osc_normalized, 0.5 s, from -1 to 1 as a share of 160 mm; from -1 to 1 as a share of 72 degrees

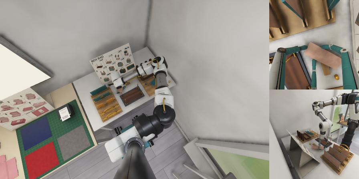R 487 -117 14, 0 0 -100, 69 -72 0, 59, tips 0 -34 199, 32 18 199, -32 18 199. Base. Camera 28 -35 1158, 31 -18 -93, -50 -87 0

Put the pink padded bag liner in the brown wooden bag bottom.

[0.004, 0.001, 0.587, 0.000, 0.000, 0.000, 0.49, 0.000, 0.000, 0.000, 0.000, 0.000, 0.000, 0.000, 0.000, 0.000, 0.000, 0.000, 0.000]
